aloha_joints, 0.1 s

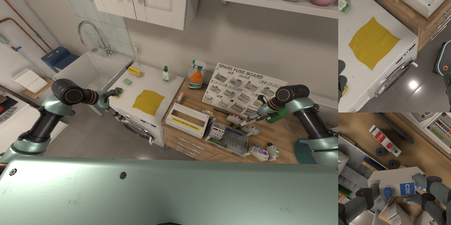R joints 0 57 101 56 -95 84, 419 -481 169, 1 -1 -100, 27 -96 1, 37, tips 0 -26 145, 12 32 147, -12 25 146. L joints -3 52 131 62 -83 50, 437 269 257, 35 -32 -88, -92 -32 -25, 126, tips 0 75 145, 12 -74 147, -12 -74 147. Torso joints 926. Base. Camera 118 1 760, 49 1 -87, 3 -100 0
[-0.056, 0.899, 2.280, 1.075, -1.452, 0.866, 1.00, 0.000, 0.075, 0.145, 0.012, -0.074, 0.147, -0.012, -0.074, 0.147, -0.007, 0.987, 1.767, 0.985, -1.661, 1.460, 0.29, 0.000, -0.026, 0.145, 0.012, 0.032, 0.147, -0.012, 0.025, 0.146, 0.926, 0.000, 0.000, 0.000]

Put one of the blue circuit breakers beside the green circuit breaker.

[-0.053, 0.895, 2.278, 1.073, -1.456, 0.864, 1.00, 0.000, 0.075, 0.145, 0.012, -0.074, 0.147, -0.012, -0.074, 0.147, -0.085, 0.920, 2.009, 0.931, -1.747, 1.199, 0.18, 0.000, -0.024, 0.145, 0.012, 0.023, 0.145, -0.012, 0.027, 0.146, 0.926, 0.000, 0.000, 0.000]
